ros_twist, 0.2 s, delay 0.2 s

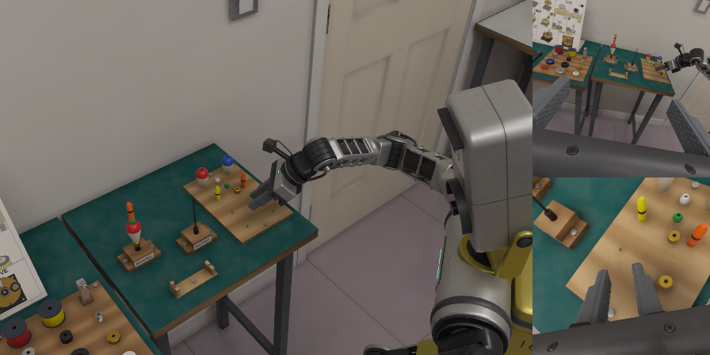R 536 -171 61, 66 15 -73, 22 -97 0, 26. L 160 374 322, 82 -53 -23, -54 -84 1, 110. Base. Camera 205 754 998, 23 -71 -66, -95 -32 1

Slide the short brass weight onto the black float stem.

right_twist: {linear: {x: 0.069, y: -0.067, z: 0.004}, angular: {x: 0.01, y: -0.02, z: 1.06}}
right_gripper: {position: 0.026}
left_twist: {linear: {x: 0.000, y: 0.000, z: 0.000}, angular: {x: 0.00, y: 0.00, z: 0.00}}
left_gripper: {position: 0.110}
cmd_vel: {linear: {x: 0.000, y: 0.000}, angular: {z: 0.00}}
